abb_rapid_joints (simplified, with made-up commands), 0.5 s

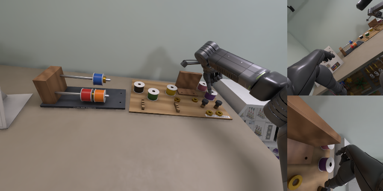R joints 132 56 -112 62 57 -94 44, 581 -613 876, -40 -29 -87, 59 -81 -1, 61, tips 15 -5 124, 15 98 125, 6 44 74, -9 40 66, -22 39 59. L joints 149 108 -37 128 136 -97 22, 200 329 1066, 45 -21 -87, -79 37 -50, 96, tips 15 12 123, 21 -106 124, 4 -106 125, -13 -107 122, -28 -104 102. Torso joints 97. Base. Head -24 20. Camera 240 -38 1172, 71 -38 -59, -39 -91 13
T_ROB_R: MoveAbsJ [132.2,55.7,-112.2,62.0,56.9,-94.2,44.3], v10, fine, tool0;
T_ROB_R: g_MoveTo 60.8;
T_ROB_R: Set_thumb [14.5,-4.7,124.4];
T_ROB_R: Set_index [15.1,98.4,125.4];
T_ROB_R: Set_middle [6.2,43.7,73.8];
T_ROB_R: Set_ring [-9.5,40.0,65.6];
T_ROB_R: Set_little [-21.5,38.9,59.0];
T_ROB_L: MoveAbsJ [149.5,108.3,-37.2,128.1,135.9,-97.0,21.7], v10, fine, tool0;
T_ROB_L: g_MoveTo 96.0;
T_ROB_L: Set_thumb [15.1,12.0,123.1];
T_ROB_L: Set_index [21.1,-105.7,124.2];
T_ROB_L: Set_middle [4.0,-106.2,125.3];
T_ROB_L: Set_ring [-12.5,-106.9,121.5];
T_ROB_L: Set_little [-28.1,-104.4,102.2];
Set_torso [97.5];
Set_base [0.0,0.0,0.0];
Set_head [-24.1,19.7];

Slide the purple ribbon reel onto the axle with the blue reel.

T_ROB_R: MoveAbsJ [131.6,56.3,-112.3,59.4,56.0,-92.1,42.0], v50, fine, tool0;
T_ROB_R: g_MoveTo 60.3;
T_ROB_R: Set_thumb [14.6,-4.0,124.4];
T_ROB_R: Set_index [15.2,97.6,125.4];
T_ROB_R: Set_middle [6.3,43.5,73.1];
T_ROB_R: Set_ring [-9.5,40.1,65.4];
T_ROB_R: Set_little [-21.3,39.0,58.7];
T_ROB_L: MoveAbsJ [149.4,108.2,-37.1,128.1,135.9,-97.0,21.8], v10, fine, tool0;
Set_base [0.1,0.0,0.0];
